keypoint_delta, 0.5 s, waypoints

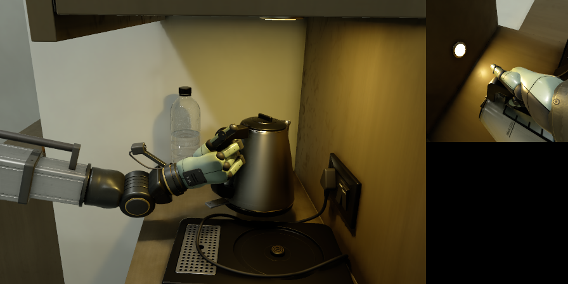R 56 234 703, 71 -37 60, 58 -17 -79, 0, tips 64 96 80, 22 43 80, 6 29 58, -11 36 62. Camera 441, 0 33 94, 100 -1 0

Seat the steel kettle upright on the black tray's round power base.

R497516441525496469519496465t496501500i500499495m499503500r500502495
